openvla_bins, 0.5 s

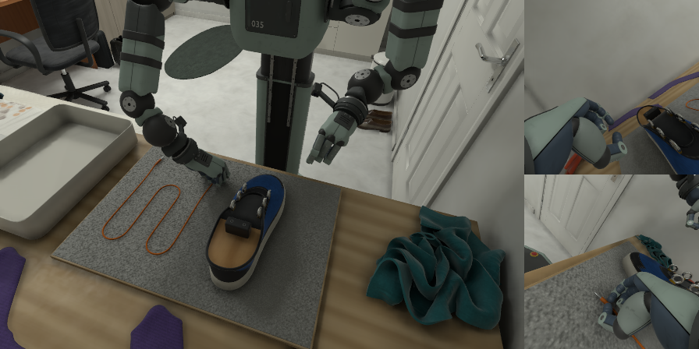R -122 14 787, 0 58 81, 98 17 -12, 0, tips 15 31 90, 16 47 92, 6 36 63, -8 34 56. L 90 -21 580, -49 81 31, 24 -22 95, 7, tips 14 -25 90, 15 -54 91, 5 -36 63, -8 -34 56. Base. Camera 582, 3 -71 -71

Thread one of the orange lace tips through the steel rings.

128 128 128 128 128 128 0 128 130 127 128 127 127 128 128 126 128 128 127 128 128 128 128 128 128 23 128 128 128 128 128 128 128 128 128 128 128 128 128 128 128
